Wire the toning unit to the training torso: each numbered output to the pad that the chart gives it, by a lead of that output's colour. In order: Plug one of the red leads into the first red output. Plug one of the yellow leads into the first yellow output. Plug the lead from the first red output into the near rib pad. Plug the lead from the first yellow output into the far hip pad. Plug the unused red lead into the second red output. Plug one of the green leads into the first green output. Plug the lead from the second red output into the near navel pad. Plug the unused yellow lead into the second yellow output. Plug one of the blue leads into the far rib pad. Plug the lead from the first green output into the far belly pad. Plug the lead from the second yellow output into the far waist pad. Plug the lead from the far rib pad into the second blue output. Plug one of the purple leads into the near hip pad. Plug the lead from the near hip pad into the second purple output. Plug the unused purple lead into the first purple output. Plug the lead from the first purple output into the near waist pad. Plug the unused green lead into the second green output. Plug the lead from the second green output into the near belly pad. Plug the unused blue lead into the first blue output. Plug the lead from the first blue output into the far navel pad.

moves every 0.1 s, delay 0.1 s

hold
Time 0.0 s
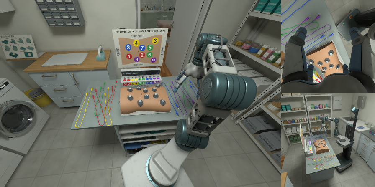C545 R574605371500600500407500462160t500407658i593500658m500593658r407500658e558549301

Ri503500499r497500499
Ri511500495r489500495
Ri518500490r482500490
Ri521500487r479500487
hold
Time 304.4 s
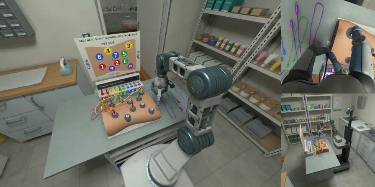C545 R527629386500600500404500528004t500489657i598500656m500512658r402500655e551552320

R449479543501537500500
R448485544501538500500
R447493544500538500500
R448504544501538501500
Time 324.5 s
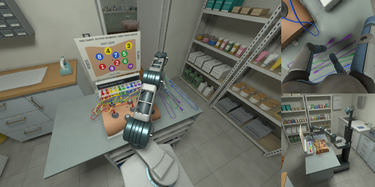C545 R537649425500600500585500553020t500481657i624500638m500519657r376500638e514582357

R493535510
R495530508e498518507
R497525504
R498521502
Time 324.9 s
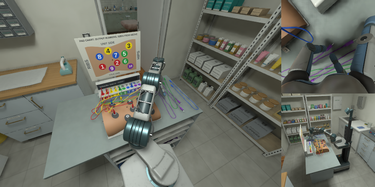C545 R534663429500600500584500554020t500481657i624500638m500519657r376500638e514589360

R500512500
R501504500
hold
hold
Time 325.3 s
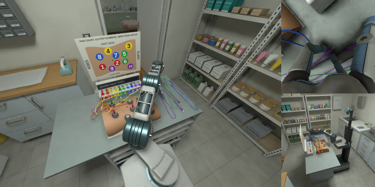C545 R534667429500600500584500554019t500481657i624500638m500519657r376500638e514590361

Rt500504500m500496500
R501502500
Rt500505500m500496500
Rt500504500m500496500
R501502500t500504500m500496500
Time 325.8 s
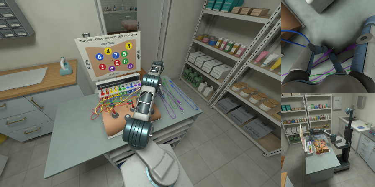C545 R534667430500600500584500554011t500485657i624500638m500515657r376500638e514590361

Rt500504500m500496500
Rt500501499m500498499
Rt500502498i498500502m500496497r502500502
Ri496500504r504500504
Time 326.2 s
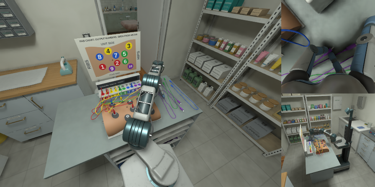C545 R534667430500600501584500554007t500487657i624500638m500513657r376500638e514590361

R500498500t500504499i495500504m500495498r505500504
R500492500i496500504r504500504
R501483500i496500503r504500503
R502475499500501500500i495500504r505500504
